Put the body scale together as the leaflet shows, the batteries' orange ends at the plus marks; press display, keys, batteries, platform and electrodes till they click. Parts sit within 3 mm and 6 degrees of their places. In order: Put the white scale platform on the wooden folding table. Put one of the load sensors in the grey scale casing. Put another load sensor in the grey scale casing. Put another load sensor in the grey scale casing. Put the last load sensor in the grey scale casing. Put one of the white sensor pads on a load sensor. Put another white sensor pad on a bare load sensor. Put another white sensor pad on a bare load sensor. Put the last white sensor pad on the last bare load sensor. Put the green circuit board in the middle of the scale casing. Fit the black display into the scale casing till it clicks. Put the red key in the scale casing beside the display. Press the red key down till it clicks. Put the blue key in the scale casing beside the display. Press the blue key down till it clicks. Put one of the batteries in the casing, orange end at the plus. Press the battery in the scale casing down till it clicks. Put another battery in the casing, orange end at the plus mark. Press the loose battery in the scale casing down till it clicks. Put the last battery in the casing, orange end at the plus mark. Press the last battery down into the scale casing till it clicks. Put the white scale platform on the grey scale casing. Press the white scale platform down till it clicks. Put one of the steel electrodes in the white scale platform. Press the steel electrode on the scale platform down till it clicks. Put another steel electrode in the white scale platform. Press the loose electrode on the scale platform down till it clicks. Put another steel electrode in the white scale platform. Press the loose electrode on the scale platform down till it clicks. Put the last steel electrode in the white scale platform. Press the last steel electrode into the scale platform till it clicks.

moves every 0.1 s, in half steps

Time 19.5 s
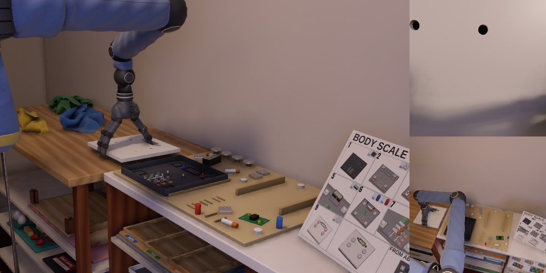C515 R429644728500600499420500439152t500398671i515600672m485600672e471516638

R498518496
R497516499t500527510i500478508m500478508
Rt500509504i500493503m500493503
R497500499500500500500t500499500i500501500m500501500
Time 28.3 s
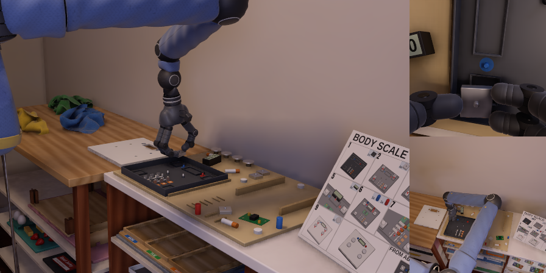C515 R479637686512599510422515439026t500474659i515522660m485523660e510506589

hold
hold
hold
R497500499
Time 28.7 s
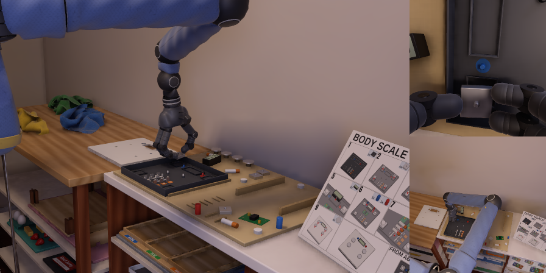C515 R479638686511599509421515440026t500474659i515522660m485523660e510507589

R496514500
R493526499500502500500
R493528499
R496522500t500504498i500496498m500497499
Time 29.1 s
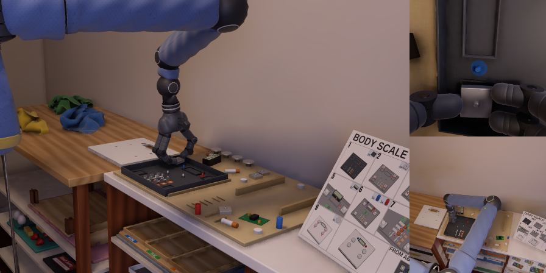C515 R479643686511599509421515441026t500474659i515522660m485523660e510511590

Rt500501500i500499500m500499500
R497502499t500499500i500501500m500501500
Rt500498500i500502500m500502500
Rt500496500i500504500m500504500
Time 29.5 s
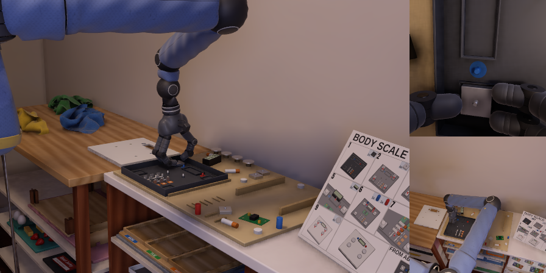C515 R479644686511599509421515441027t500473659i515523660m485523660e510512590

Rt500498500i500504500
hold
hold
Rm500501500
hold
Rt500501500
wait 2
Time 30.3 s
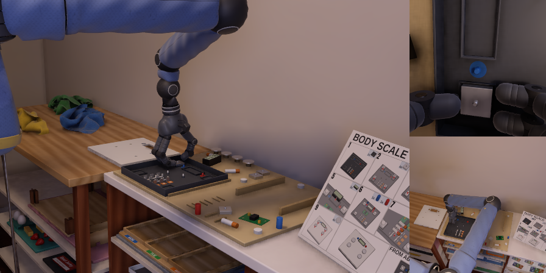C515 R479644686511599509421515441032t500472659i515527660m485527660e510512590

R500468500502502499500
R510442497500508500500t500497500i500503500m500503500
R544444490502530504500e514474469
R581464483503554510500e521494452
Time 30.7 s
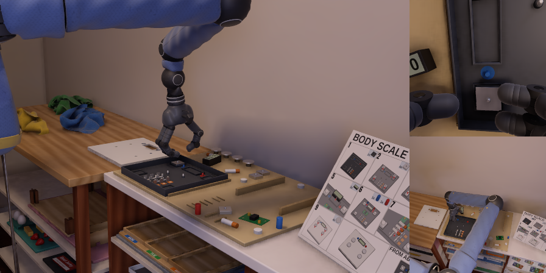C515 R485635684511599509413514453037t500469659i515529660m485529660e511507586

R604484476503566512500
R612492474503570512500
R610496475503572510500
R606498475501572511500
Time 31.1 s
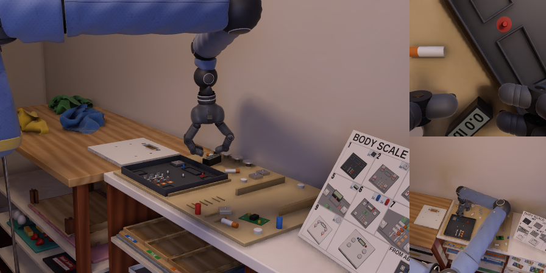C515 R509635679506600506400506503038t500469659i515530660m485530660e516511574

R604496476500570509500e510522471
R606496475500570509500e508518476
R606498475499572507500e505516487
R608500474499572507500e503502496
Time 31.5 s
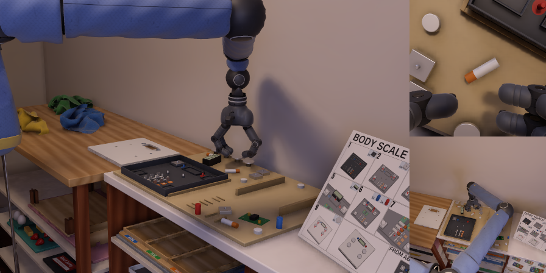C515 R528635674502600504412500547038t500469659i515530660m485530660e518514568

R607494477499570507500e500496504
R599496478498566505500e495498513
R569510482497548504500e494502521
R540514491498526501500e494504523
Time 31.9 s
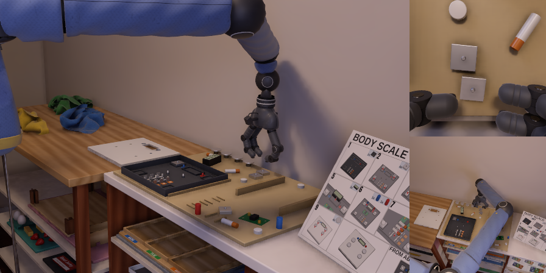C515 R550636669498600502444497583038t500469659i515530660m485530660e518513569

R512512497499510498500e495514513
R500502500e499514507
Re499506507
R496498500
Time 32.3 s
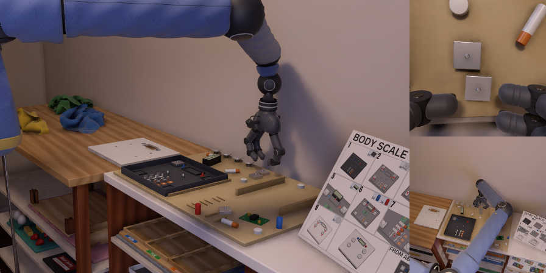C515 R551637669499600502446497584038t500469659i515530660m485530660e518514570

hold
hold
hold
R496514500
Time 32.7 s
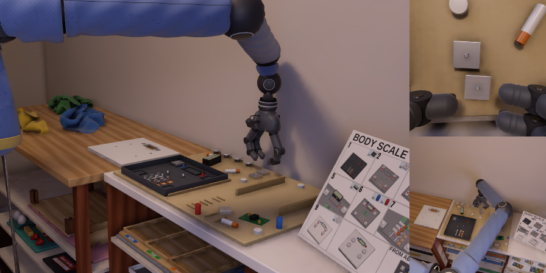C515 R551637669499600502446497584038t500469659i515530660m485530660e518513570

R496530500500502500500
R496534500
R496526502
R496520500
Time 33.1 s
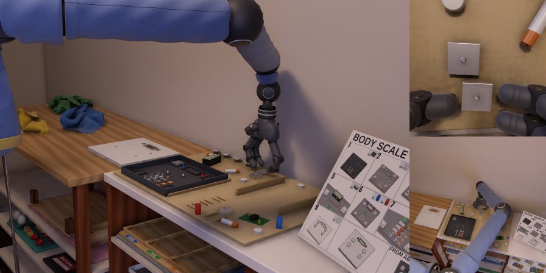C515 R551645669498600502447497585038t500469659i515530660m485530660e517518571

R497514499
R497506499
R497500499
hold
Rt500506500i500495500m500496500
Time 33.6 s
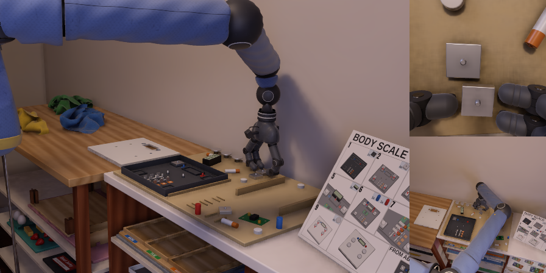C515 R551647669499600502447497585038t500469659i515530660m485530660e517519571

Rt500514500i500488500m500488500
Ri500488500m500488500
Rt500506500i500489500m500488500
Rt500498497i500499498m500500498
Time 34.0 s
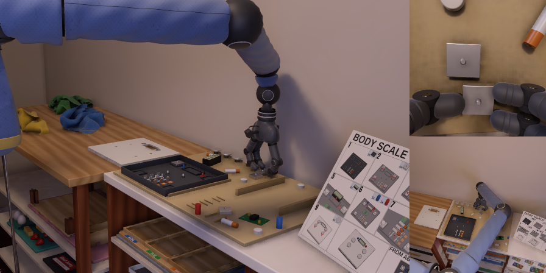C515 R551646669499600502447497585025t500475661i515523662m485524662e517519571

Rt500500496i500498497m500499497
Ri500500497m500501497
Rt500505498i500496499m500497499
hold
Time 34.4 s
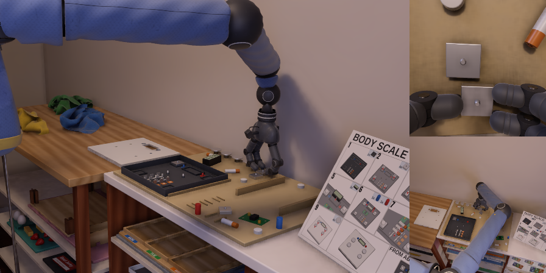C515 R551647669499600502447497585026t500474658i515523660m485523659e517519571

Rt500506498i500495499
Rm500496499
R497496499
R497480499
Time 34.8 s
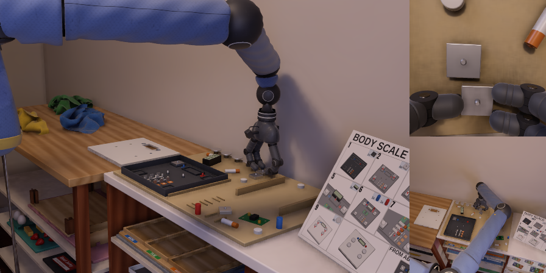C515 R551646669499600502447497585026t500474659i515523661m485523660e517519571

R493460499
R469442491496498497500
R439440481494496496500
R412460470493494495500
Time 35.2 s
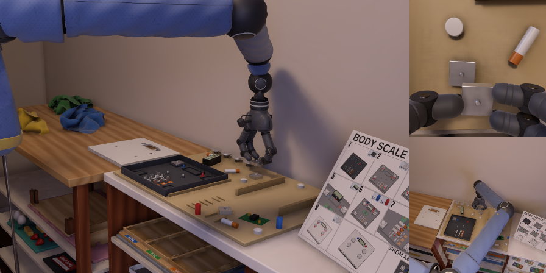C515 R543635666501600500445500584026t500475659i515523661m485523661e519513567

R396484464490494494500e501452493
R389500461488494495500e495452509
R388496461488494495500
R389498461488494495500e494474514
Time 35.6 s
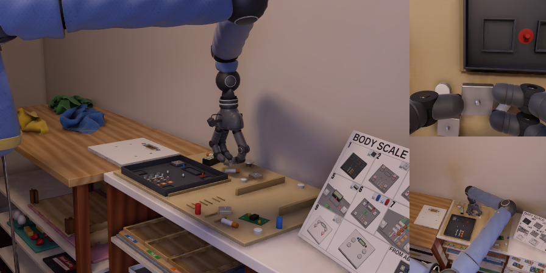C515 R520635657506600493442509581026t500475659i515523661m485523661e519504565

R397500462488494495500e488462530
R422510473492494497500e490480529
R452518483493496499500
R479514493
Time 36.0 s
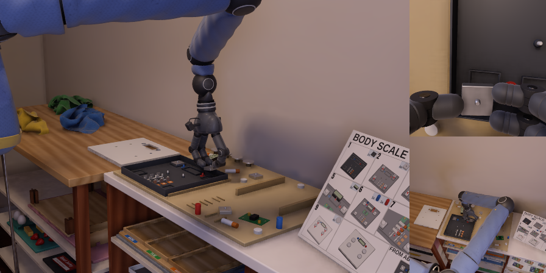C515 R506638652510599488440515578026t500475659i515523661m485523661e517499569

hold
hold
hold
hold
hold
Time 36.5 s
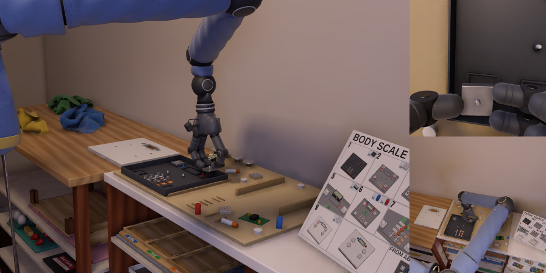C515 R506638652509599488440515578026t500475659i515523661m485523661e517500570

R496514502500502500500
R495528504498502501500
R495530504
R497520504t500504498i500496498
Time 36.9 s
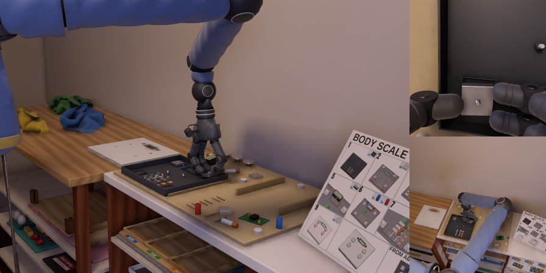C515 R506643653508599487440516579026t500475659i515523661m485523661e517504572

R496510500t500501499i500499499m500499499
Rt500499500i500501500m500501500
Rt500498500i500503500m500503500
Rt500496500i500504500m500504500
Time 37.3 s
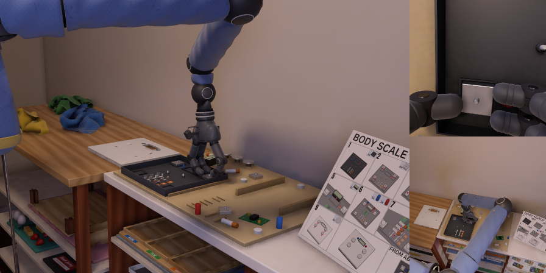C515 R506644652509599487440515579027t500474659i515524661m485524660e517505572

Rt500497500i500504500
Rt500499500
hold
hold
Ri500500499
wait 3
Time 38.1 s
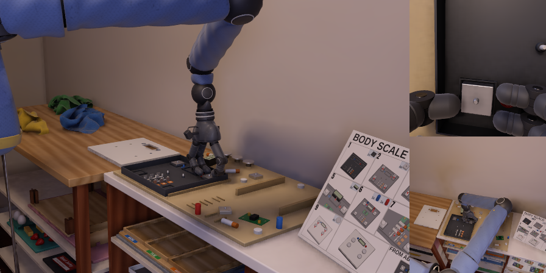C515 R506644653509599487440515579033t500471659i515527660m485527660e517505572

R501468502
R512442503503502501500t500496500i500504500m500504500
R546442508505508502500e507472470
R584464512509512505500e509486464
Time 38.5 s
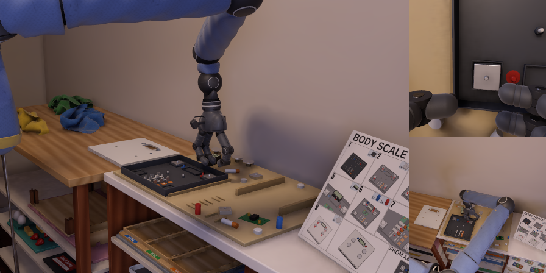C515 R510636653508599489442513580038t500469659i515530660m485530660e518500568

R604484518512514507500
R612492519514516506500
R609496518512516507500
R598498519512514507500e505522491
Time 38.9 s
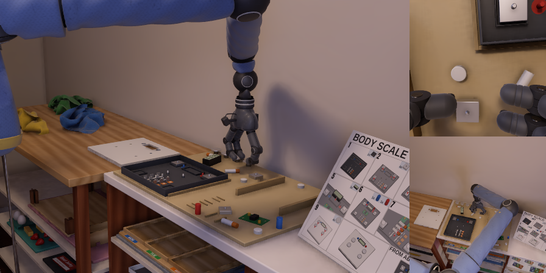C515 R536635658500600498452502588041t500468659i515531660m485531660e520502562

R571508514511510504500
R540516509507506501500
R512514503
hold
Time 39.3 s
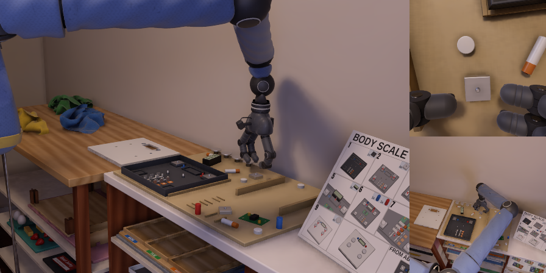C515 R544637659498600502455497589041t500468659i515531660m485531660e520506561

R497498499
hold
R496500500
R496514502
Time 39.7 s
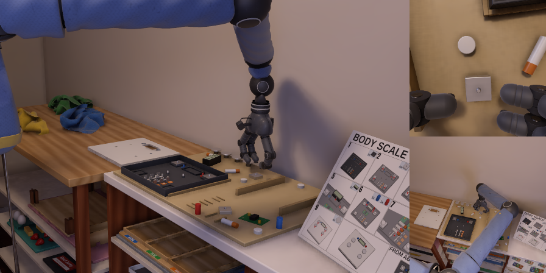C515 R544638659499600502455497589041t500468659i515531660m485531660e520506561

R495528503500502500500
R496532502
R496526502
R497520499
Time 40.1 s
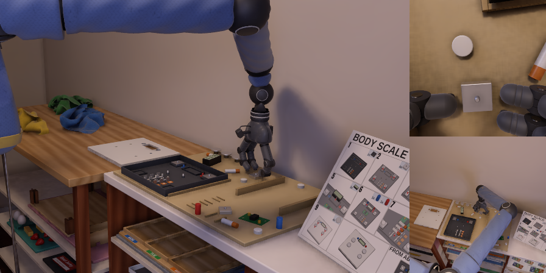C515 R544645660498600502456497590041t500468659i515531660m485531660e520510562

R497514499
R497506499
hold
hold
Rt500511500i500492500m500491500
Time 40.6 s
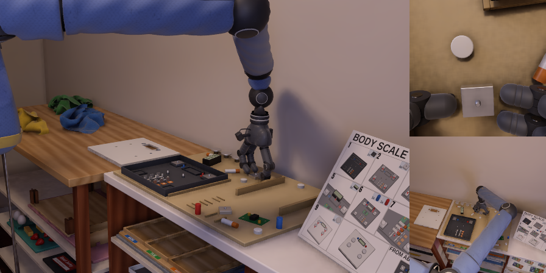C515 R544647660499600502456497590041t500468659i515531660m485531660e520512563

Rt500514500i500488500m500488500
Rt500513500i500488500m500487500
Rt500496499m500499499
Rt500498497i500500498m500499498
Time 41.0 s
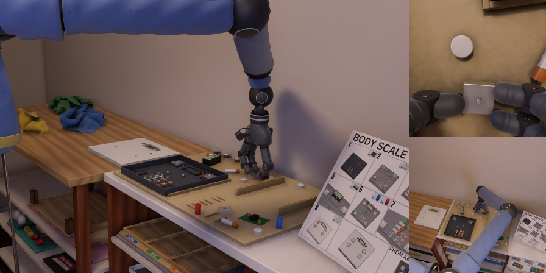C515 R544646660499600502456497590026t500476661i515524662m485524662e520511562

Rt500501496i500499497m500498497
Rt500504497m500497498
Rt500503499i500499499
Rt500504499i500497499m500495499
hold
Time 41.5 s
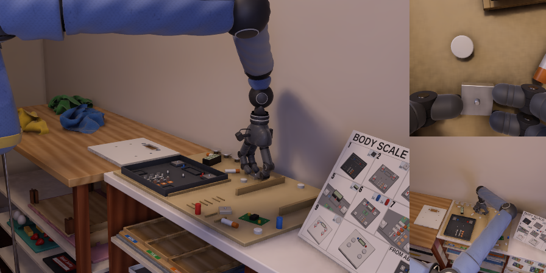C515 R544647660499600502456497590026t500474658i515523659m485523660e520512562

Rt500505499
Ri500497499
hold
R497490499i500496499
R496474500
R487456495500492500500
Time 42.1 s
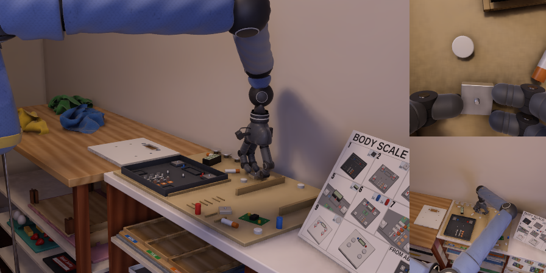C515 R544645659499600502456497590026t500474659i515523660m485523660e520511562

R467440487498478501500e501456488
R443444474496460502500e501450484
R420468464495442504500e501464484
R406488459496432506500e501472484
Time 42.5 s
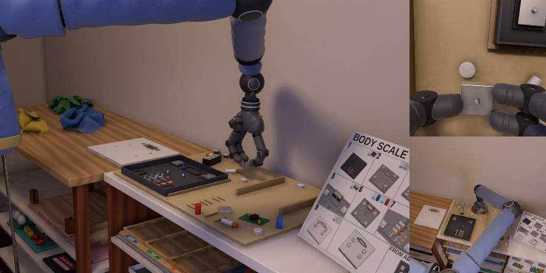C515 R533635655497600500434498575026t500474659i515523660m485522660e520501557

R402500454497428508500e500476487
R403498456497426508500
R400498455498426510500
R401498457498428510500
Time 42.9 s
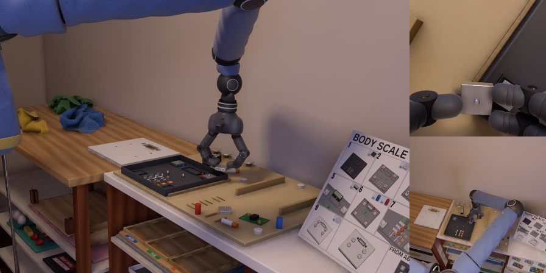C515 R513635645493600497405494530026t500474659i515523660m485522660e521495553

R402498454499428512500e497482499
R402498454499428512500e496478502
R400498455502428513500e495482504
R401500457502430513500
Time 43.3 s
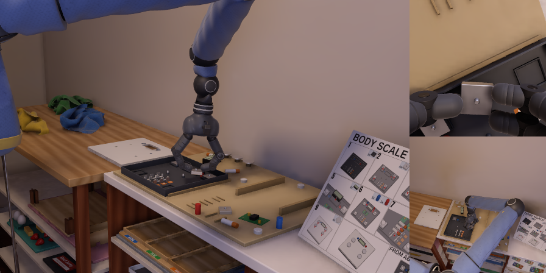C515 R492635635489599492403487478026t500474659i515523660m485522660e520490553

R406498457503432514500
R423504466502444513500
R452514479500466509500
R476518492500484504500
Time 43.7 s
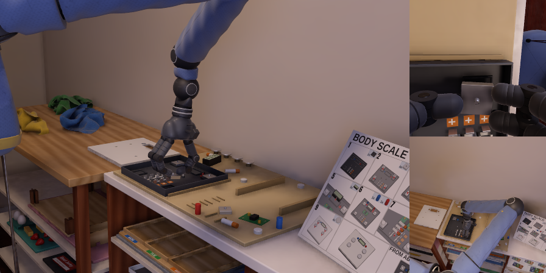C515 R477637628485598488420481443026t500474659i515523660m485522660e520490554

R488510499
R496500500
hold
hold
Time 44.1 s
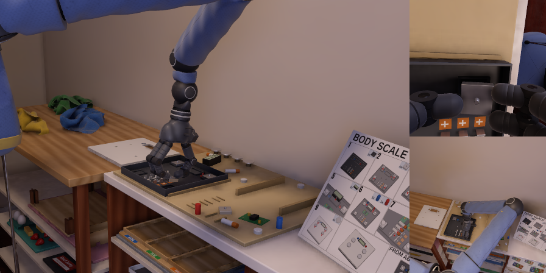C515 R476638628484598488422480441026t500474659i515523660m485522660e520491554

R493512504500498500500
R492526506e502518513
R493528504e499520516
R496520502t500504498i500498500m500497499
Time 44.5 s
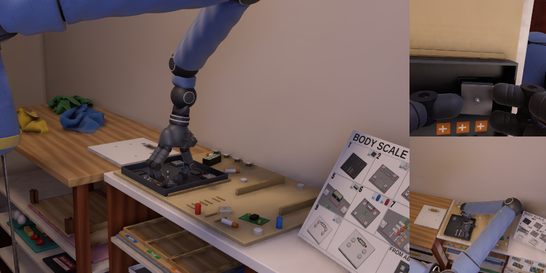C515 R475642628484598488423480440026t500474659i515523660m485522660e519493557

R497510499502500499500t500501500i500499500m500499500
Rt500499500i500501500m500501500
Rt500497500i500502500m500502500
Rt500496500i500504500m500504500
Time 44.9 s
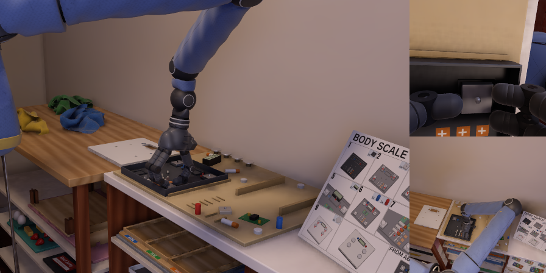C515 R475644628484598489423481440027t500473659i515523660m485523660e520494557

Rt500498500m500504500
hold
hold
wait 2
R499470498500498500500
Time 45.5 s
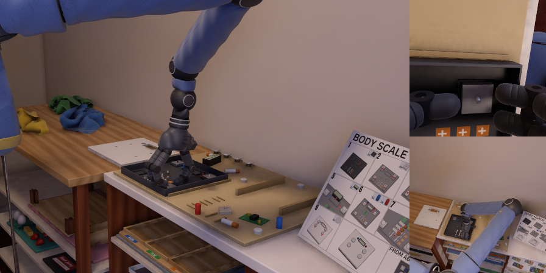C515 R475644628484598489423481440033t500471659i515527660m485527660e520494557

R505444493502494499500t500498500i500503500m500503500
R530444470505480497500e509486436
R552466443508462498500t500498500i500503500e513498409
R569484428510452497500e515512390
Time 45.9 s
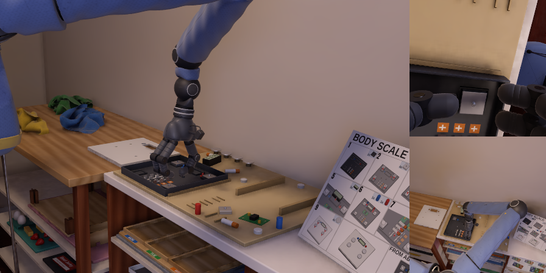C515 R479635624487599490429483432037t500470659i515529660m485529661e521490544

R572492425509450496500e513522389
R573498426509450496500e506518390
R573498426508450494500e502524386
R570496425508450494500e496522391
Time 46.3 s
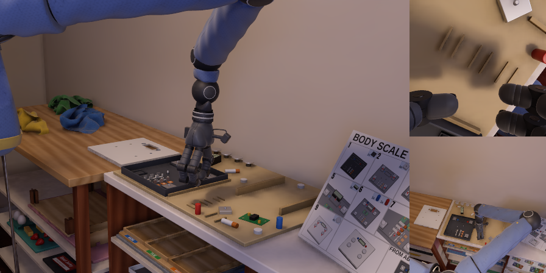C515 R497635606492600494463492407038t500469659i515530660m485530661e523494520

R570496425505450493500e493526394
R571498427505450493500e488530394
R567500432505454493500
R547510450504466494500
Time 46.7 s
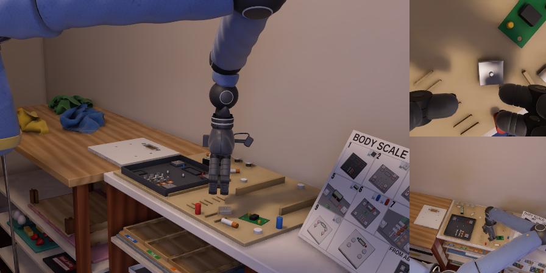C515 R511634592497600497494497400038t500469659i515530660m485530661e520498498

R525516474500480496500
R507514492
R500504500499498498500
hold
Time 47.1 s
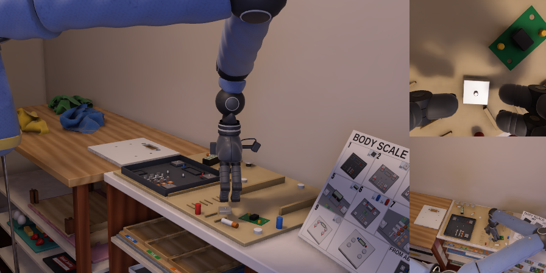C515 R517638587500600497507497400038t500469659i515530660m485530661e519500495

hold
hold
hold
R496512502
